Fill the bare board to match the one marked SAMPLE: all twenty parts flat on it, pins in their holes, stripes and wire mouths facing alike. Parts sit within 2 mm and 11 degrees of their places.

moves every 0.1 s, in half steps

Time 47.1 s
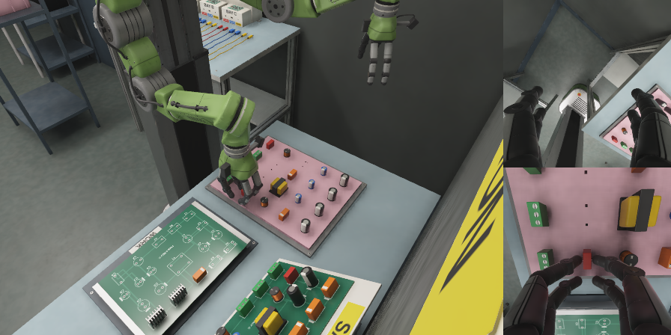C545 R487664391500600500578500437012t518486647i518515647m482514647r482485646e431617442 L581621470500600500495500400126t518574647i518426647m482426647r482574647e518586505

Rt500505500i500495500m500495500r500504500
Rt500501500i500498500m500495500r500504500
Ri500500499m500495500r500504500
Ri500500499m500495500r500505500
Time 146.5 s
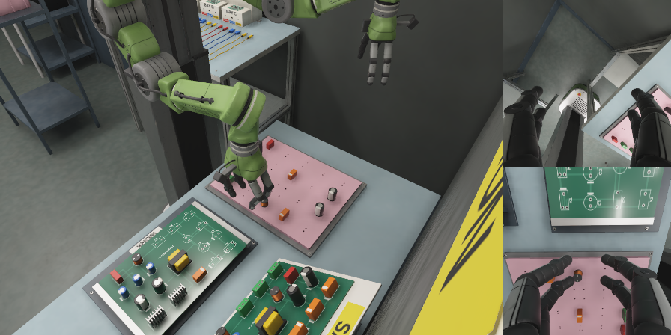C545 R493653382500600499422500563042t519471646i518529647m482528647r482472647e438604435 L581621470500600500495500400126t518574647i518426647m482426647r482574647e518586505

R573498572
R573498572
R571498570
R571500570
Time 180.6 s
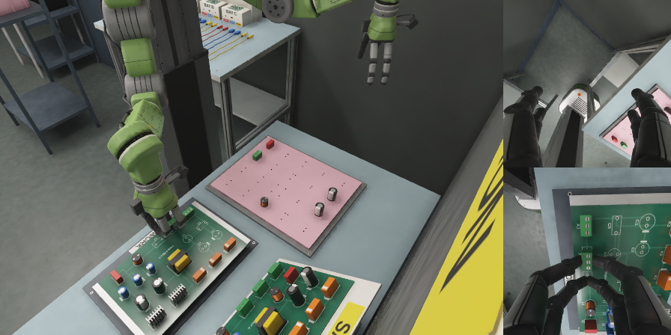C545 R444660363500600500577500436008t519488645i518512645m482504646r482495646e428615437 L581621470500600500495500400126t518574647i518426647m482426647r482574647e518586505

hold
R499500501
R499504501
R500506503
R500508503
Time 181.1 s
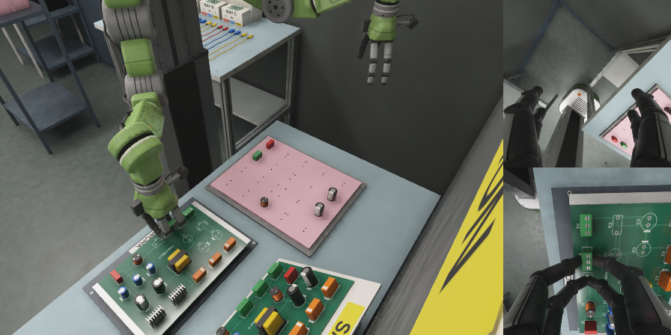C545 R444661363500600500577500436008t519488645i518512645m482504646r482495646e428615437 L581621470500600500495500400126t518574647i518426647m482426647r482574647e518586505

R499508501
R499508501
hold
hold
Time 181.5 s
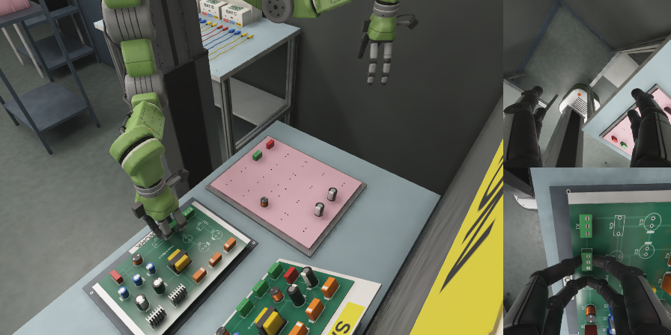C545 R444663363500600500577500436008t519488645i518512645m482504646r482495646e428615437 L581621470500600500495500400126t518574647i518426647m482426647r482574647e518586505

hold
Rt500516493i500475488m500474485r500526485
Rt501500500i500499500m500499500r500501500
Rt500499500i500501500m500501500r500499500
Rt500499500i500501500m500501500r500499500
Rt500499499i500501499m500501499r500499499
Rt500498499i500502499m500502499r500498499
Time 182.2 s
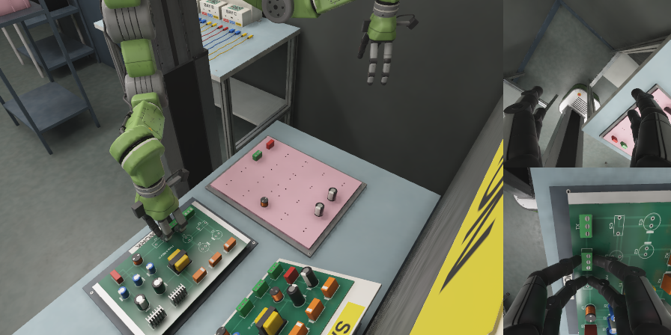C545 R444663363500600500577500436014t519485645i518515646m482507647r482492647e428615437 L581621470500600500495500400126t518574647i518426647m482426647r482574647e518586505

Rt500493500i500506500m500509499r500491499
Rt499492501i500507501m500512500r500489500
Rt499495501i500505501
Rt500500501i500501501
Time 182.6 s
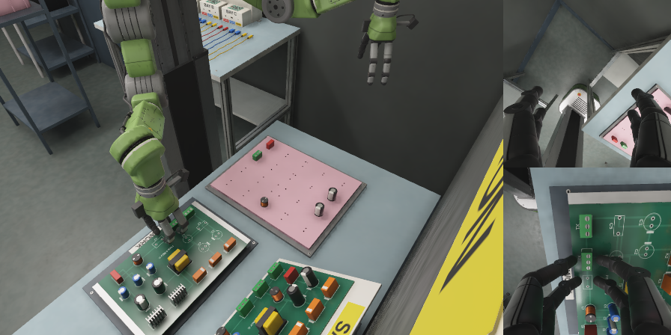C545 R444663363500600500577500436027t518478646i518521646m482518646r482482646e428615437 L581621470500600500495500400126t518574647i518426647m482426647r482574647e518586505

R500488503t500503500i500498500
R501470504t500502500i500498500r500499500
R514458520t500501500
R535456546
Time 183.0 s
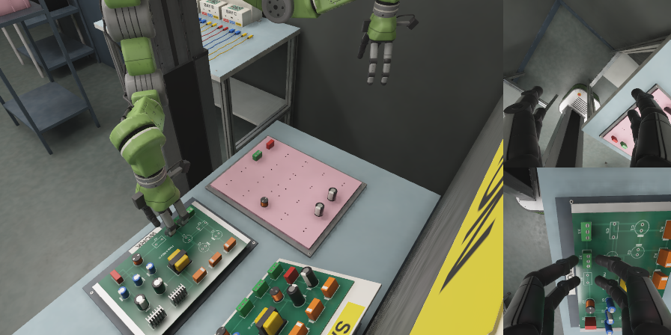C545 R446657366500600499577500436023t518481646i518519646m482519647r482481646e428614438 L581621470500600500495500400126t518574647i518426647m482426647r482574647e518586505

R554466567
R565480581
R569494586
R569500586
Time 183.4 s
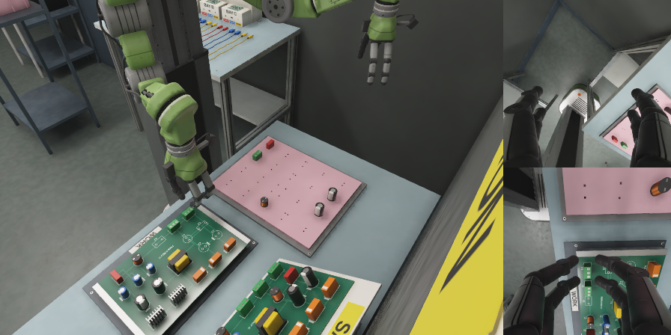C545 R460653383499600499577500436023t518481646i518519646m482519647r482481646e426614447 L581621471500600500495500400126t518574647i518426647m482426647r482574647e518586505

R571500587
R569500588
R569500586501498499500
R571502587
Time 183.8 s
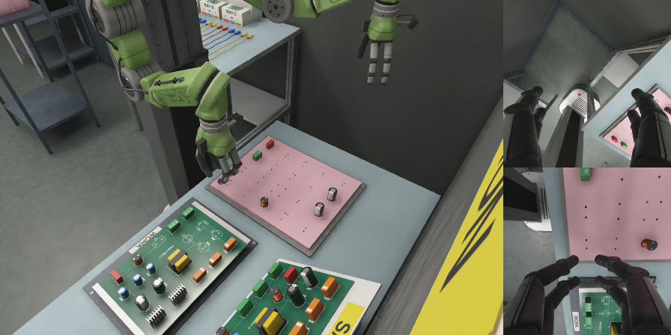C545 R475653402499600499578500437023t518481646i518519646m482519647r482481646e421615451 L581621470500600500495500400126t518574647i518426647m482426647r482574647e518586505

R572500589
R571500587
R565500581
R556502571
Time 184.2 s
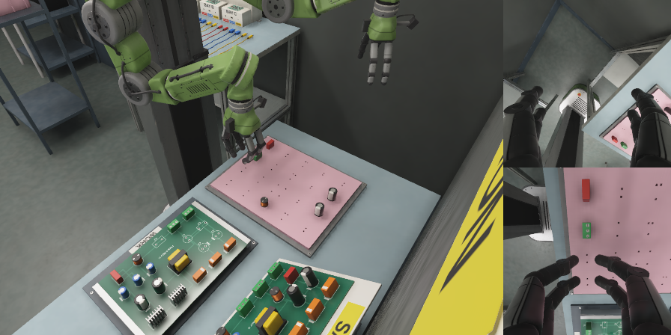C545 R490653419499600499578500437023t518481646i518519646m482519647r482481646e422615448 L581621471500600500495500400126t518574647i518426647m482426647r482574647e518586505

R541506552
R523514530
R509514513
R501506504
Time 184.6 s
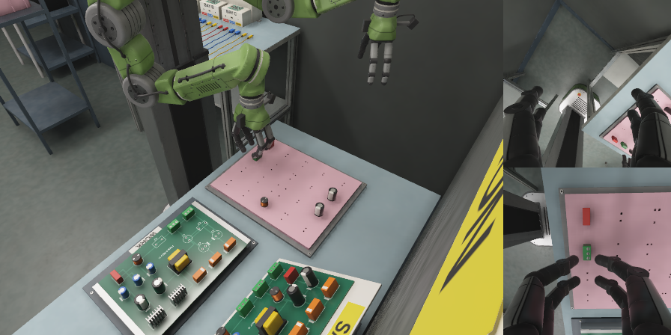C545 R495656425499600499578500437023t518481646i518519646m482519647r482481646e425616447 L581621471500600500495500400126t518574647i518426647m482426647r482574647e518586505

hold
hold
hold
R499518501
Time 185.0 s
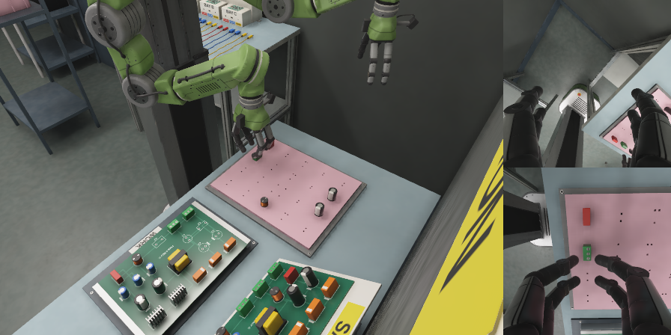C545 R495656425500600500578500437023t518481646i518519646m482519647r482481646e425616447 L581621471500600500495500400126t518574647i518426647m482426647r482574647e518586505

R499538501
R499540501
R497532500
R497518500
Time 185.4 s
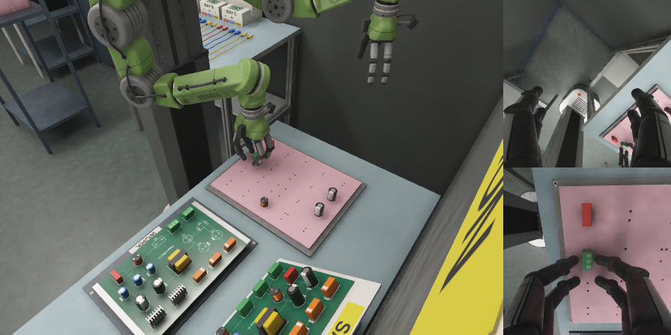C545 R495664425499600500578500437023t518481646i518519646m482519647r482481646e423617447 L581621471500600500495500400126t518574647i518426647m482426647r482574647e518586505

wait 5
R497500500
hold
hold
R497498500
hold
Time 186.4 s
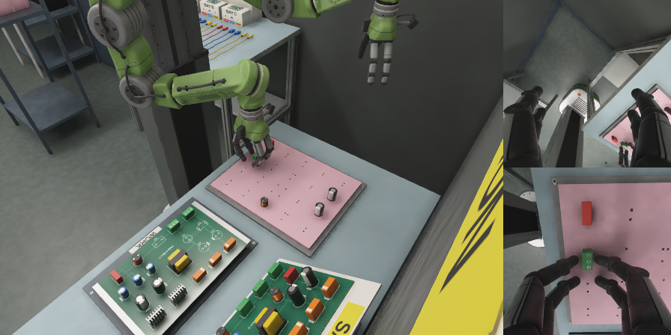C545 R495664425500600500578500437023t518481646i518519646m482519647r482481646e422617448 L581621471500600500495500400126t518574647i518426647m482426647r482574647e518586505

Rt500502500i500498500m500497500r500503500
Rt500504500i500496500m500495500r500505500
hold
Rt500504500i500496500m500495500r500505500
Rt500504500i500496500m500495500r500505500
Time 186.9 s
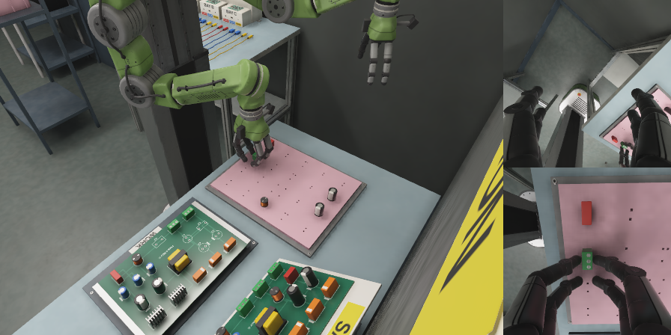C545 R495664425500600500578500437015t518485646i518516646m482515647r482486647e422617448 L581621471500600500495500400126t518574647i518426647m482426647r482574647e518586505

Rt500504500i500496500m500495500r500505500
Rt500499500i500501500m500495500r500505500
Rm500495500r500505500
Rm500495500r500505500
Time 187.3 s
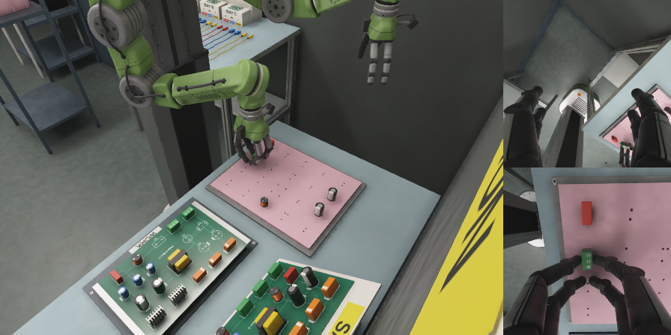C545 R495664425500600500578500437014t518485647i518516647m482509647r482491647e422617448 L581621471500600500495500400126t518574647i518426647m482426647r482574647e518586505

Rt500501500i500499500m500499500r500501500
Rt500514494i500480492m500482490r500518490
Rt500502500i500498500m500497499r500503499
Rt500504499i500494498m500492497r500507497
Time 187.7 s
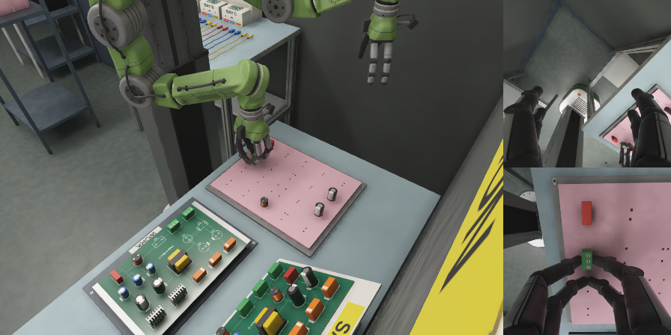C545 R495664425500600500578500437010t518487646i518513646m482506646r482494646e422617448 L581621471500600500495500400126t518574647i518426647m482426647r482574647e518586505

R499496501t500517492i500476488m500475486r500525486
R499480501t500529483i500460474m500460470r500540470
R496462498t500532479i500456468m500457464r500543464
R485448484m500457464r500543464
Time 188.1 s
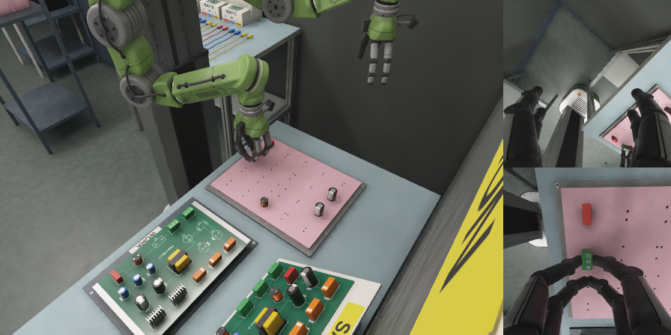C545 R495660425500600500578500437008t518488645i518513646m482505646r482496646e423617447 L581621471500600500495500400126t518574647i518426647m482426647r482574647e518586505

R471446469
R455460446
R437478427t500530481
R429490419
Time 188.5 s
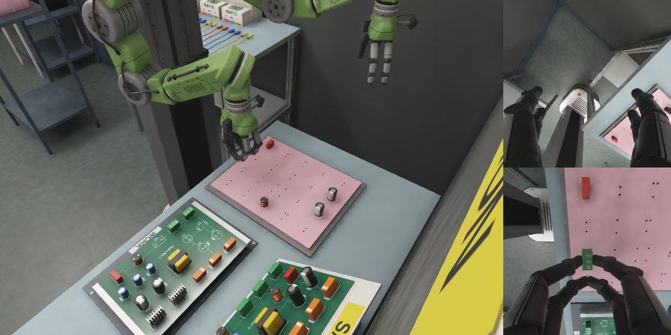C545 R486652414501600500578500437008t518489645i518513646m482505646r482496646e422615449 L581621471500600500495500400126t518574647i518426647m482426647r482574647e518586505

R428498417
R429502419
R429500419
R429500419
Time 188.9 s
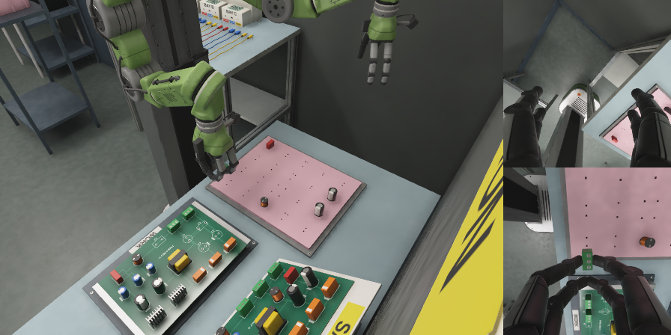C545 R471651396501600500578500437008t518489645i518513646m482505646r482496646e422614450 L581621470500600500495500400126t518574647i518426647m482426647r482574647e518586505

R429500419
R430500417
R430500417
R428500417
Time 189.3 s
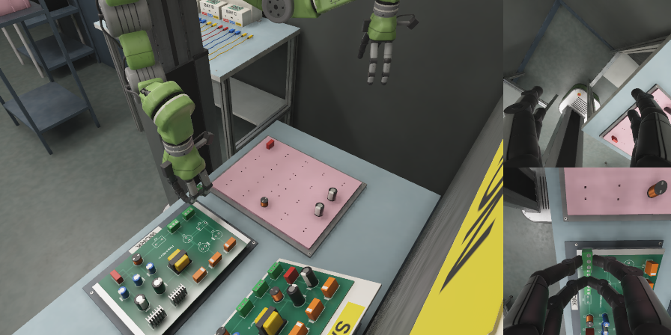C545 R456651378501600500578500437008t518489645i518513646m482505646r482496646e426614445 L581621470500600500495500400126t518574647i518426647m482426647r482574647e518586505

R429500419
R429502419
R432506421
R444520435
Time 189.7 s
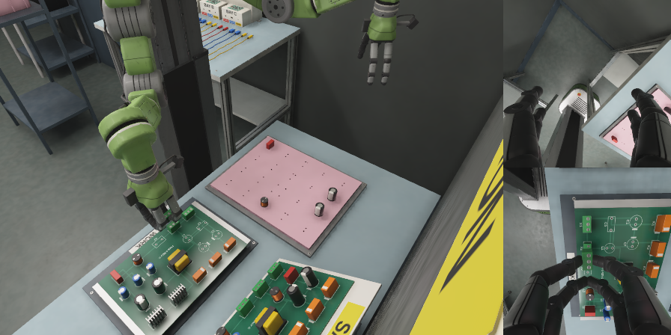C545 R441652361501600500578500437008t518489645i518513646m482505646r482496646e428613433 L581621470500600500495500400126t518574647i518426647m482426647r482574647e518586505

R456532451
R475536474499502501500
R490532493
R499520501
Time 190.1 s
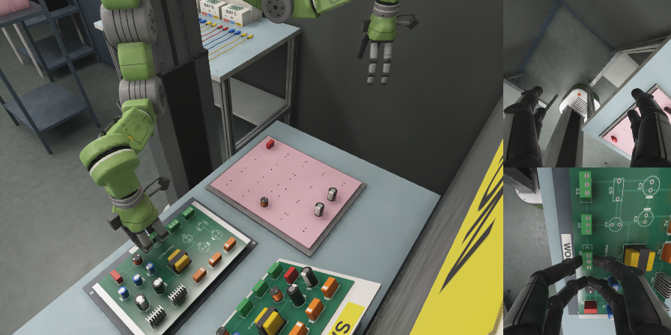C545 R435660354500600501577500436008t518489645i518513646m482505646r482496646e428613428 L581621470500600500495500400126t518574647i518426647m482426647r482574647e518586505

hold
hold
hold
hold
hold
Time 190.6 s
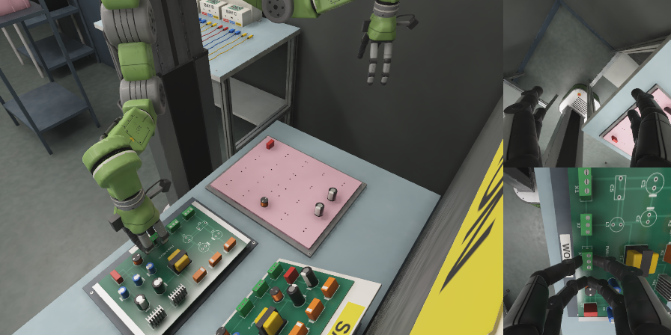C545 R436661354500600500577500436008t518489645i518513646m482505646r482496646e428614429 L581621470500600500495500400126t518574647i518426647m482426647r482574647e518586505

hold
R500502503
R500504503
R500506503
R500508503
